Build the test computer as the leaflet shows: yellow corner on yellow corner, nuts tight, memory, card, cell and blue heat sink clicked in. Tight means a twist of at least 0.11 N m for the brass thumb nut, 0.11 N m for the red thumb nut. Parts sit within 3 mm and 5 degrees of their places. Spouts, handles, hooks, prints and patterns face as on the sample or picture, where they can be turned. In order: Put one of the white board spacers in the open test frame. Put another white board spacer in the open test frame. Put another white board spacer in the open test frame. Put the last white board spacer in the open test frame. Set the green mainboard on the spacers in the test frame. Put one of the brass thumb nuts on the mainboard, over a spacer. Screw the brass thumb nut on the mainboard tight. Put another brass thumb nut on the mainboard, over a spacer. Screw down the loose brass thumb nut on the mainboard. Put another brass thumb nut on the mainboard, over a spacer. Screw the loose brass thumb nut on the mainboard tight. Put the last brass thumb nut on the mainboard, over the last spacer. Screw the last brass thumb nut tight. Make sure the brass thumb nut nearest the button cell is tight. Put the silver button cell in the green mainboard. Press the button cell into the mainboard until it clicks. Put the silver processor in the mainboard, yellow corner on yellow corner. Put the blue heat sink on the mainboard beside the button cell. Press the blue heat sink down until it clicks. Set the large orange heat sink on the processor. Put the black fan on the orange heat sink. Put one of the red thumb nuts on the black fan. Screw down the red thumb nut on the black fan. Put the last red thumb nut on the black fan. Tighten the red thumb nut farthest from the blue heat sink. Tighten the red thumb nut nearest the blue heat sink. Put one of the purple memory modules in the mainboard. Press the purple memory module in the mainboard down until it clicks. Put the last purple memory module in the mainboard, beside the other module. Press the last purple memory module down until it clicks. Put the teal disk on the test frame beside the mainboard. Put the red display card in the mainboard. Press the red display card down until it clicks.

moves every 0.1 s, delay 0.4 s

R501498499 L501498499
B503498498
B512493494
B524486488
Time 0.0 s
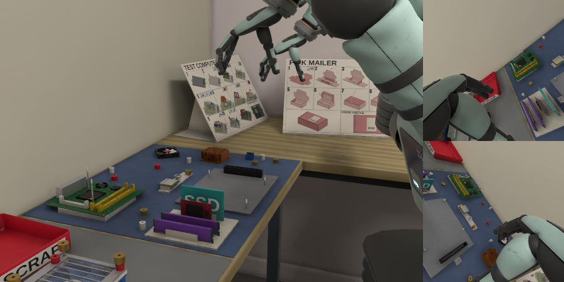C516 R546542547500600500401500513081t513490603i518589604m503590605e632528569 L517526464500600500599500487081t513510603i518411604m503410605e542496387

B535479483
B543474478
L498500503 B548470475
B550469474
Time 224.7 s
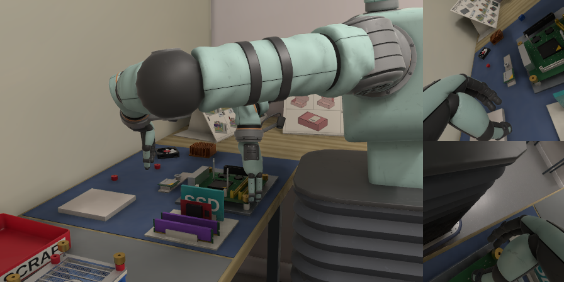C516 R524600498501594534498534406046t513510605i520567605m506571606e538554576 L465579489500600500507500400028t513481605i520440606m506441605e488522398

R513499482i498493500m500498500
R515498485i500498500
R507498494m500501500
hold
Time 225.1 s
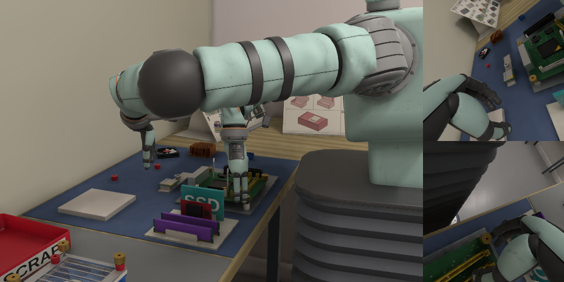C516 R517600495502594534498534406046t513510605i520569605m505568605e536553573 L464580489501600500507500400028t513481605i520440606m506441605e488522398

hold
hold
hold
hold
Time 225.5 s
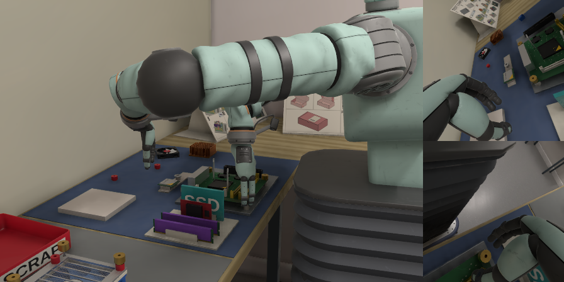C516 R520600493501594534497534406045t513510605i520568605m505568605e535553570 L465579489500600500507500400028t513481605i520440606m506441605e488522398

R501499501
hold
hold
R512498512
R519498521
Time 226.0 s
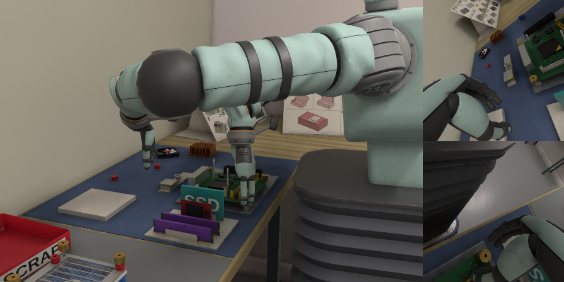C516 R520600493501594534497534406045t513510605i520568605m505568605e535553570 L465579489501600500507500400028t513481605i520440606m506441605e488522398

R505499516
R486499508
R475499504m499495500e496499496
R474500501m498490500
R491500492m499492500
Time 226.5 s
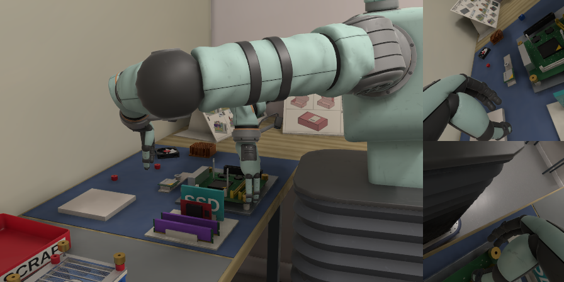C516 R523600498501594533498533406047t513510605i520568605m506573605e538553576 L465579489500600500507500400028t513481605i520440606m506441605e488522398

R514500484i497492500m500498500
R526499496m500501500
R525498513i500499500
R506498514i500501500
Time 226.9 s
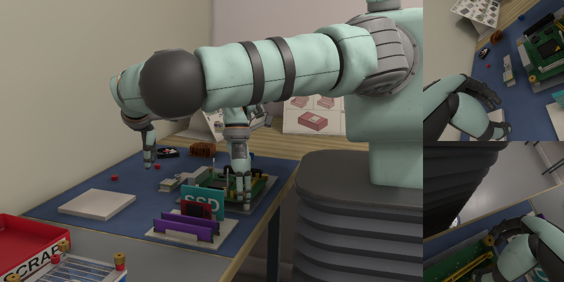C516 R516600498502594534498534406047t513510605i521572605m505568605e536553573 L465579489501600500507500400028t513481605i520440606m506441605e488523398

R485499507
R474499504m499495500
R473500502m497491500
R492500492i498494500m499491499e495503489
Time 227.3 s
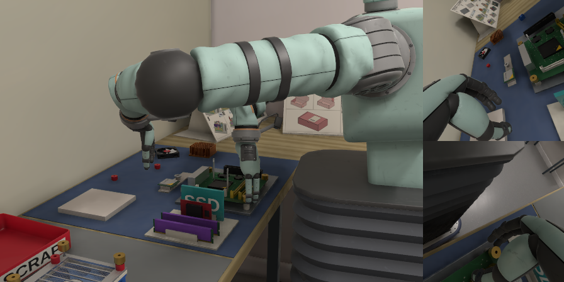C516 R524600498501594534498534406047t513510605i520567605m506572605e538553576 L465579489500600500507500400028t513481605i520440606m506441605e488522398

R514499484i498491500m500498500e496506487
R526498496i499496500m500501500e503504500
R525498513i500499500m500502500e511501515
R506499513i500501500e508499512
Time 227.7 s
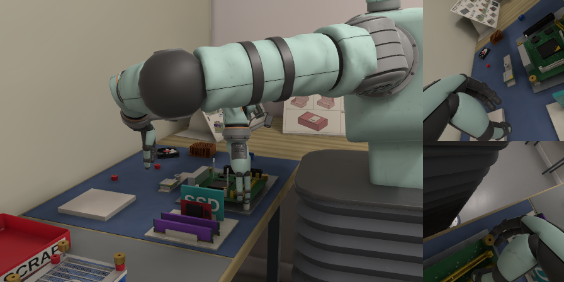C516 R516600497502594534498534406046t513510605i520570605m505567605e536553573 L464580489501600500507500400028t513481605i520440606m506441605e488523398

R484499507e500497501
R474499504e495497496
R474500502m498491500
R491500492m499492499
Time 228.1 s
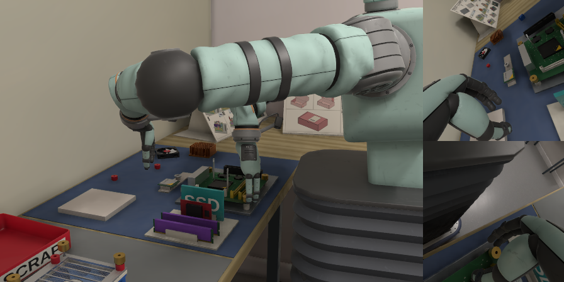C516 R524600498501594534497534406046t513510605i520567605m505571605e538553576 L465579489500600500507500400028t513481605i520440606m506441605e488522398

R513500484i498492500m500498500
R526498496
R525498513i500499500m500502500
R506498514i500501500m500501500
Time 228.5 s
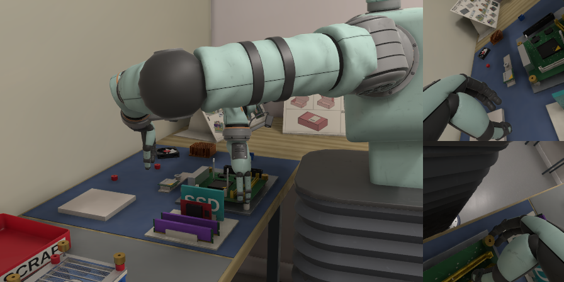C516 R516600497502594534498534406046t513510605i520570605m505568605e536553573 L464580489501600500507500400028t513481605i520440606m506441605e488523398

R484499507
R473500504
R473500502m498491500
R492500492m499492500e495503489
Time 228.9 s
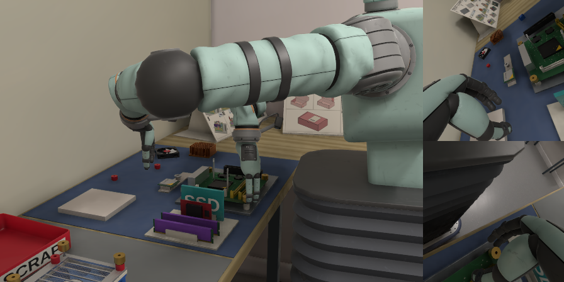C516 R524600498501594534497534406046t513510605i520567605m505570605e538553576 L465579489500600500507500400028t513481605i520440606m506441605e488522398

R515499484i498492500m500498500e496506487
R526498496i500497500m500501500e503504501
R524498513i500499500e511501515
R505498513e507499512
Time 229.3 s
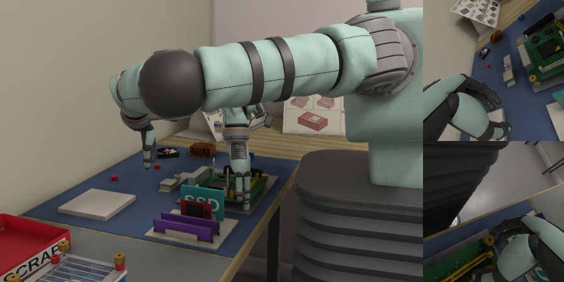C516 R516600497502594534498534406046t513510605i520570605m505567605e536552573 L464580489501600500507500400028t513481605i520440606m506441605e488522398

R485499507e499497501
R474500504m499496500e495497496
R473500501m497491499e494497494
R491500492m499492499e494500489
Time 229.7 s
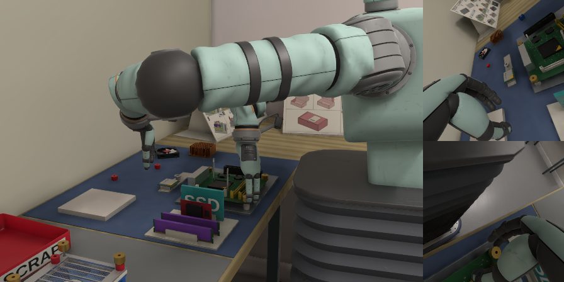C516 R524600498501594534498534406047t513510605i520568605m506572606e538553576 L465579489500600500507500400028t513481605i520440606m506441605e488522398

R514500484i498493501m500498500e495503488
R526498496m500501500e503503501
R524498513i500499500e511502516
R506498514i500500499m500501500
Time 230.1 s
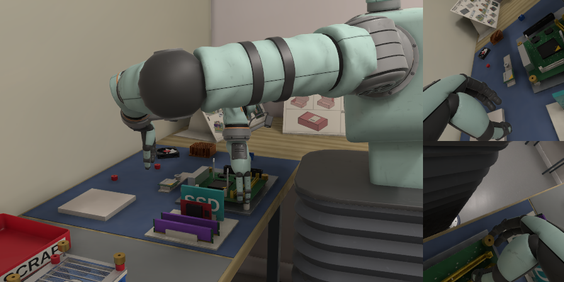C516 R516600498502594534498534406047t513510605i521572605m505568605e536552573 L465579489501600500507500400028t513481605i520440606m506441605e488522398

R485499508i500501500
R474499504i500501500m500496500
R473500501m498491500
R491500491m499492500
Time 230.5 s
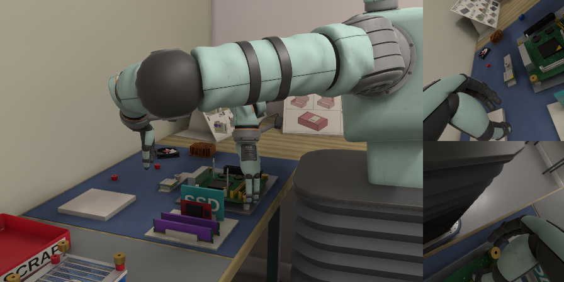C516 R524600498501594534497534406046t513510605i520567606m505570605e538553576 L465579489500600500507500400028t513481605i520440606m506441605e488522398

R512500482i498492500m500498500
R515498486i499497500
Ri500499500m500502500
Ri500501500
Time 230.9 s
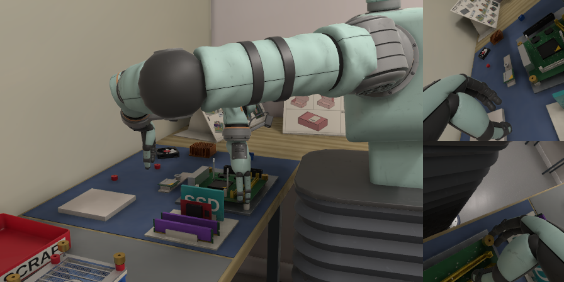C516 R516600498502594534498534406047t513510605i521572605m506568605e535552573 L465579489501600500507500400028t513481605i520440606m506441605e488522398

R501499500
R502499502
R512499510
R519498518e513503518
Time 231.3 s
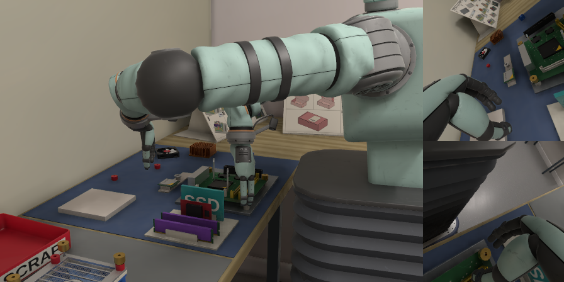C516 R520600493501594534497534406045t513510605i520567605m506568605e534552571 L465579489500600500507500400028t513481605i520440606m506441605e488522398

R505498514
R486499507m500499500
R475499503
R474500501m498492499
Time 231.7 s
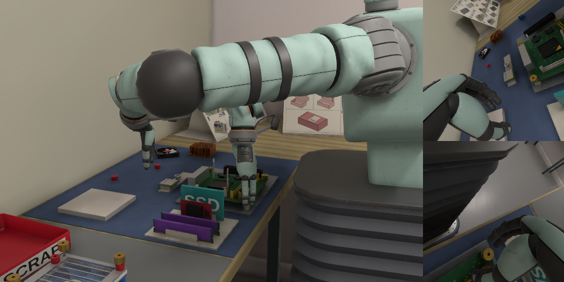C516 R523600496501594534497534406045t513510605i520568605m505569605e537553575 L465579489501600500507500400028t513481605i520440606m506441605e488522398

R493500491i498495500m499493499
R515499483i498493500m500498500
R526498496i500498500m500501500
R524498513
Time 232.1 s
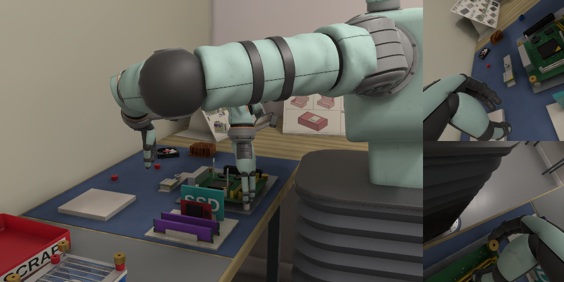C516 R517600498502594534498534406050t513510605i522574605m506571606e536552574 L465579489500600500507500400028t513481605i520440606m506441605e488522398

R506498514m500501500
R485499507e501500501
R474500503
R474500501m498492500
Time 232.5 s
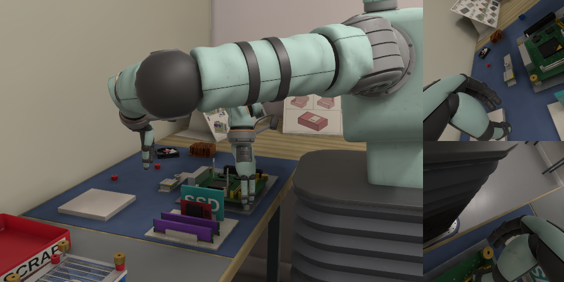C516 R524600497501594534497534406045t513510605i520568605m505568605e537552575 L465579489501600500507500400028t513481605i520440606m506441605e488522398

R493500492m499494500
R515499484i498493500m500498500
R526498496i499498500m500501500
R524498513m500501500
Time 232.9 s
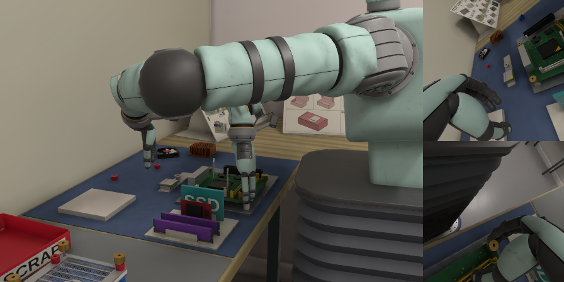C516 R516600498502594534498534406049t513510605i522574605m506569605e536551574 L465579489500600500507500400028t513481605i520440606m506441605e488522398

R506498514
R485499507
R474500503e497499495
R474500501m497492500e496500493
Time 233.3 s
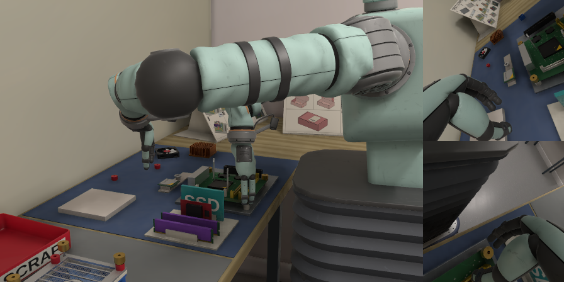C516 R523600496501594534497534406045t513510605i520568605m506568605e537552575 L465579489501600500507500400028t513481605i520440606m506441605e488522398

R492500491m498493499
R514499484i499493500m500498500
R526498496i500498500
R524498513m501501500
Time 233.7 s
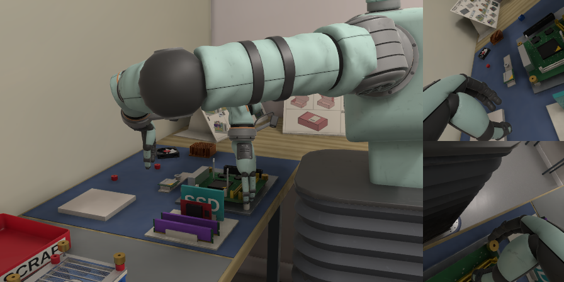C516 R518600498502594534498534406050t513510605i522574605m506571605e536551574 L465579489500600500507500400028t513481605i520440606m506441605e488522398

R506498514i500501500m500501500
R485499507
R474500503
R474500501m498493500
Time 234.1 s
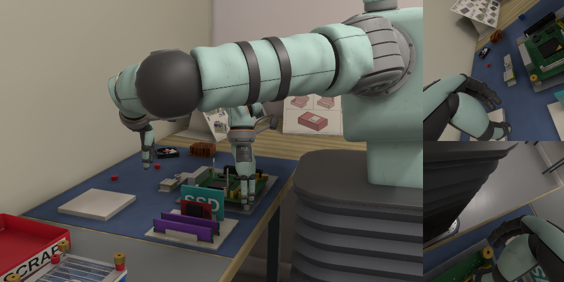C516 R524600497501594534497534406045t513510605i520567605m506568605e537552575 L465579489501600500507500400028t513481605i520440606m506441605e488522398

R492499491i498496500m499493500e495503489
R515499483i498494500m500498500
R526498496i500498500
R524498513m500501500
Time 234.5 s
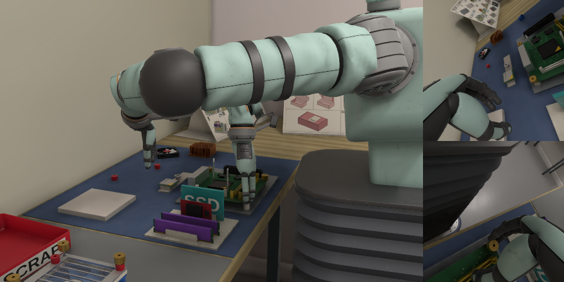C516 R518600498502594534498534406050t513510605i522574605m506571605e536551575 L465579489500600500507500400028t513481605i520440606m506441605e488522398

R506499514
R485499507
R474499503
R472500501
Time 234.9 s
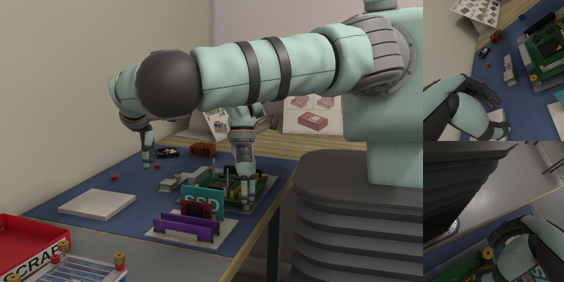C516 R523600496501594534497534406045t513510605i520568605m505567605e537552575 L465579489501600500507500400028t513481605i520440606m506441605e488522398

R491500492i498497500m498493499
R515499484i498494500m499498500
R526498496e503506500
R524498513i500499500m500501500e512504515
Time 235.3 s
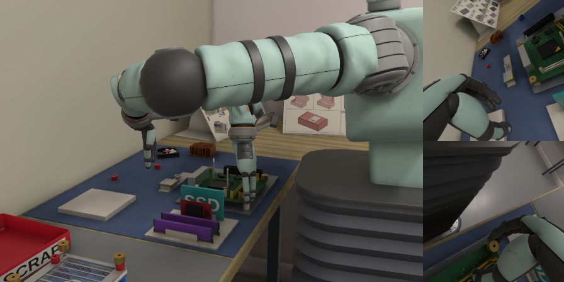C516 R516600498502594534498534406049t513510605i522573605m506570606e536551574 L465579489500600500507500400028t513481605i520440606m506441605e488522398

R506498514i500501500e508500512
R485499507i500501500m501500500
R474500503
R473500501m498493500
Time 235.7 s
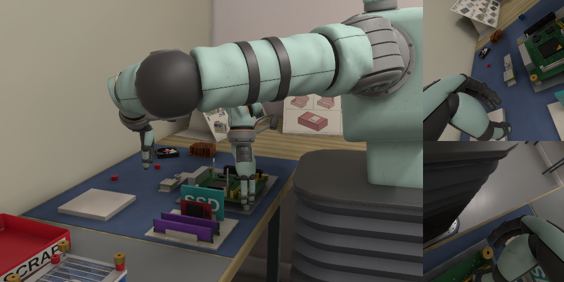C516 R523600496501594534497534406045t513510605i520568605m505568605e537552575 L465580489501600500507500400028t513481605i520440606m506441605e488522398

R492499491i498496500m498493499
R513499482i498493500m499498500
R515498485i500498500
Rm500501500
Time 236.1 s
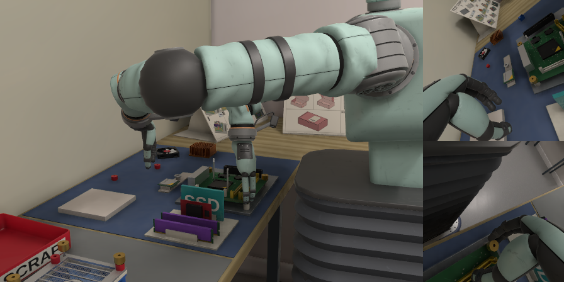C516 R518600498502594534498534406050t513510605i522574605m506571606e536551574 L465579489500600500507500400028t513481605i520440606m506441605e488522398

hold
hold
R500496502495502500500t500502500i500497500m500497500
R501492503488503501500t500508500i500491500m500491500
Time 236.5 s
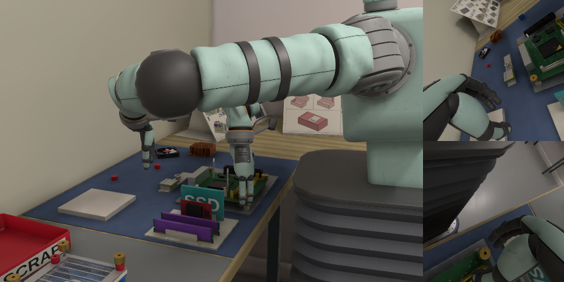C516 R520600493501594534497534406045t513510605i520568605m505568605e534551570 L465579489501600500507500400028t513481605i520440606m506441605e488522398

R502495504479505502500t500503500i500497500m500496500
R502499505473507502500t500513498i499494499m500495499e549534528
R502500504482505501500t500501500i500498500m500498500
R501500502494502501500t500504500i500496500m500495500
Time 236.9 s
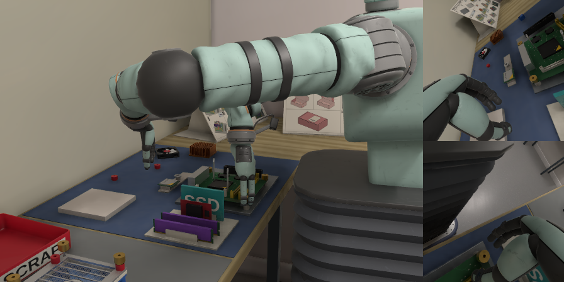C516 R520599493502596528496529404043t513511605i520567605m505567605e537553574 L465579489501600500507500400028t513481605i520440606m506441605e488522398

Rt500502501i500497501
Rt501510498i499496499m500496499
Rt502527490i498487496m500488495
Rt500504499i500497500m500498500
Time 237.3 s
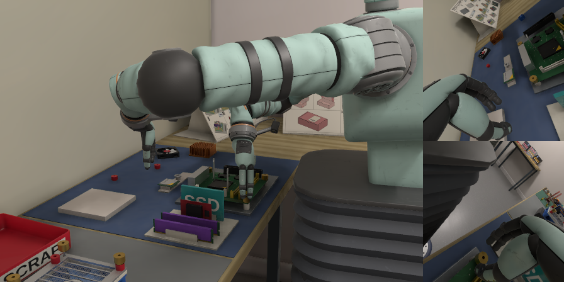C516 R520599493501600500488500401029t513519604i520560605m505561605e551563582 L465579489500600500507500400028t513481605i520440606m506441605e488522398

Rt501511497i500493499m500494499e493489504
Rt499486505i501506502m500506503e481468510
Rt499489503e473453511
Re472448506
